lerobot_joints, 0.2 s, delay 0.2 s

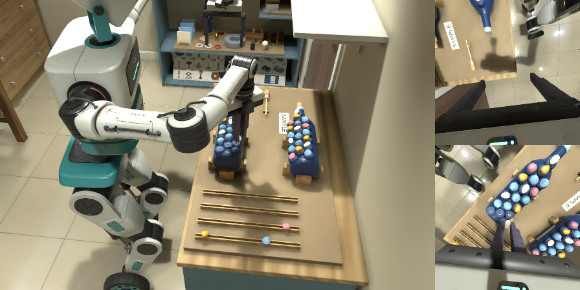R joints 102 26 -97 93 -79 89 -54, 468 -95 179, -1 0 -100, 87 50 -1, 15. L joints 129 66 -116 99 106 -98 114, 431 383 253, 0 0 -100, -99 12 0, 128. Torso joints 340. Base. Camera 385 -976 988, 1 72 -69, 100 -1 0
{"right_j1.pos": 102.2, "right_j2.pos": 26.4, "right_j3.pos": -96.6, "right_j4.pos": 93.4, "right_j5.pos": -79.0, "right_j6.pos": 88.5, "right_j7.pos": -53.8, "right_grip.pos": 12, "left_j1.pos": 129.0, "left_j2.pos": 66.1, "left_j3.pos": -116.2, "left_j4.pos": 99.3, "left_j5.pos": 106.3, "left_j6.pos": -97.6, "left_j7.pos": 113.7, "left_grip.pos": 100, "t1.pos": 340.4, "forward.pos": 0.0, "left.pos": 0.0, "turn_left.pos": 0.0}

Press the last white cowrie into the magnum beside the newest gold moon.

{"right_j1.pos": 101.5, "right_j2.pos": 25.6, "right_j3.pos": -97.0, "right_j4.pos": 93.5, "right_j5.pos": -80.0, "right_j6.pos": 87.4, "right_j7.pos": -52.8, "right_grip.pos": 0, "left_j1.pos": 129.0, "left_j2.pos": 66.1, "left_j3.pos": -116.2, "left_j4.pos": 99.2, "left_j5.pos": 106.3, "left_j6.pos": -97.5, "left_j7.pos": 113.7, "left_grip.pos": 100, "t1.pos": 340.3, "forward.pos": 0.2, "left.pos": 0.0, "turn_left.pos": 0.0}
